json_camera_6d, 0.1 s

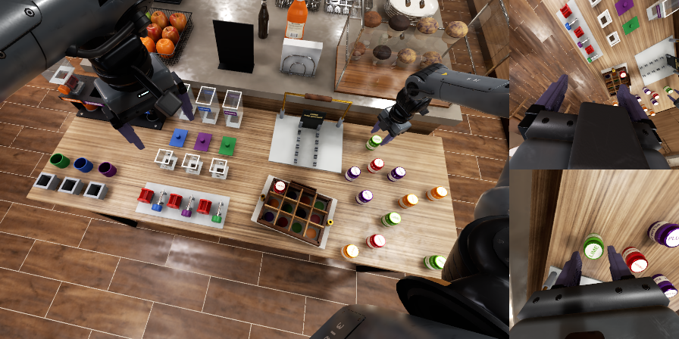R 481 -128 893, 0 41 91, 39 84 -37, 49. L -170 -81 431, 0 40 91, 80 -55 24, 94. Base. Camera 1606, 0 -40 -91
{"right": {"position": [0.481, -0.128, 0.893], "rotation": [0.921, -0.355, 0.160, 0.390, 0.842, -0.374], "gripper": 0.049}, "left": {"position": [-0.170, -0.081, 0.431], "rotation": [-0.602, -0.730, 0.323, 0.798, -0.551, 0.243], "gripper": 0.094}, "base": [0.000, 0.000, 0.000]}

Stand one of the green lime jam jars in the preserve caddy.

{"right": {"position": [0.481, -0.128, 0.894], "rotation": [0.921, -0.355, 0.160, 0.389, 0.842, -0.373], "gripper": 0.049}, "left": {"position": [-0.170, -0.081, 0.431], "rotation": [-0.602, -0.730, 0.323, 0.798, -0.551, 0.243], "gripper": 0.094}, "base": [0.000, 0.000, 0.000]}
